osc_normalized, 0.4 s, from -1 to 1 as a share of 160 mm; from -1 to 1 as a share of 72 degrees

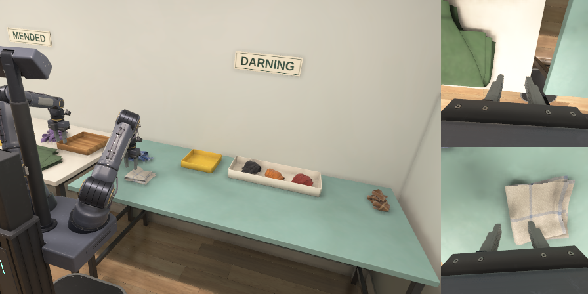R 542 -42 61, 0 0 -100, -4 -100 0, 50. L 463 363 182, 0 0 -100, 0 -100 0, 40. Base. Camera -740 -907 861, 89 23 -40, 28 -96 8

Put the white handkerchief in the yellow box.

[-0.006, 0.003, -0.174, 0.004, -0.002, 0.036, 0.32, 0.000, 0.000, 0.000, 0.000, 0.000, 0.000, 0.28, 0.000, 0.000, 0.000]
